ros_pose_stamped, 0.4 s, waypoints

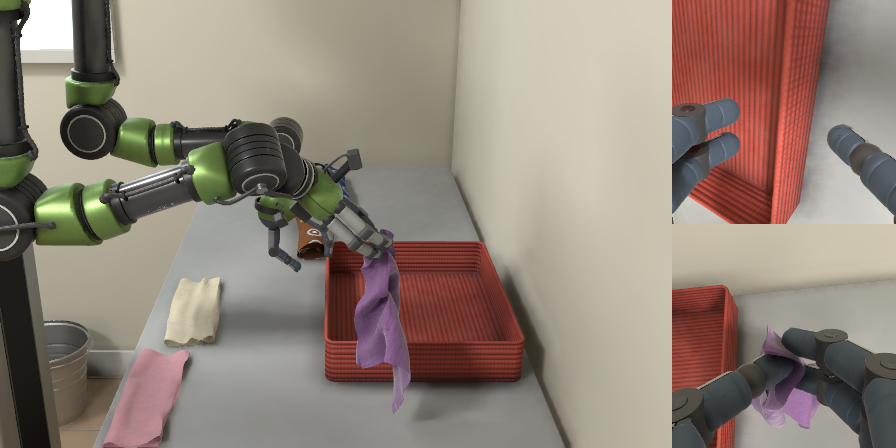R 545 -151 1112, 75 -1 -66, -1 -100 0, 0, tips 0 -3 141, 12 7 144, -12 7 144. L 435 209 933, 50 -1 -87, -87 2 -50, 53, tips 0 36 145, 12 -35 146, -12 -34 147. Base. Camera 478 -1270 1587, 0 93 -37, 100 0 0
right_pose: {position: {x: 0.5446, y: -0.1515, z: 1.1120}, orientation: {x: 0.911, y: -0.006, z: 0.412, w: 0.001}}
right_gripper: {position: 0.0000}
right_thumb: {thumb_x: 0.0000, thumb_y: -0.0034, thumb_z: 0.1405}
right_index: {index_x: 0.0115, index_y: 0.0074, index_z: 0.1444}
right_middle: {middle_x: -0.0115, middle_y: 0.0070, middle_z: 0.1442}
left_pose: {position: {x: 0.4352, y: 0.2091, z: 0.9325}, orientation: {x: -0.677, y: 0.689, z: -0.184, w: 0.181}}
left_gripper: {position: 0.0529}
left_thumb: {thumb_x: 0.0000, thumb_y: 0.0355, thumb_z: 0.1453}
left_index: {index_x: 0.0115, index_y: -0.0345, index_z: 0.1463}
left_middle: {middle_x: -0.0115, middle_y: -0.0344, middle_z: 0.1466}
base: {forward: 0.0000, left: 0.0000, turn_left: 0.000}

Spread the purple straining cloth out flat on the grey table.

right_pose: {position: {x: 0.5259, y: -0.1523, z: 1.1744}, orientation: {x: 0.895, y: -0.006, z: 0.446, w: 0.001}}
right_thumb: {thumb_x: 0.0000, thumb_y: 0.0135, thumb_z: 0.1306}
right_index: {index_x: 0.0115, index_y: -0.0082, index_z: 0.1371}
right_middle: {middle_x: -0.0115, middle_y: -0.0088, middle_z: 0.1361}
left_pose: {position: {x: 0.4352, y: 0.2092, z: 0.9325}, orientation: {x: -0.677, y: 0.689, z: -0.184, w: 0.180}}
left_gripper: {position: 0.0533}
left_thumb: {thumb_x: 0.0000, thumb_y: 0.0358, thumb_z: 0.1453}
left_index: {index_x: 0.0115, index_y: -0.0345, index_z: 0.1464}
left_middle: {middle_x: -0.0115, middle_y: -0.0345, middle_z: 0.1467}
base: {forward: 0.0001, left: 0.0000, turn_left: 0.000}
